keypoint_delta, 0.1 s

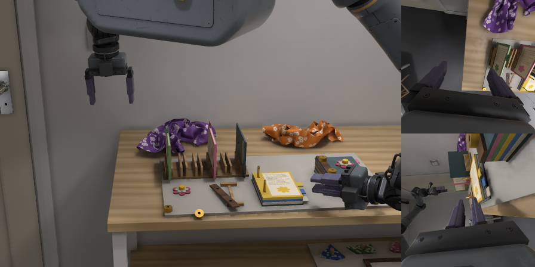R 296 654 1288, -83 16 54, 21 98 2, 19. L -236 505 1491, 5 100 5, 100 -5 -1, 94. Base. Camera 731, 0 38 93, 100 -1 0

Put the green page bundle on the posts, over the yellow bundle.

R483493506499501500505514501 L500500500 B500500500
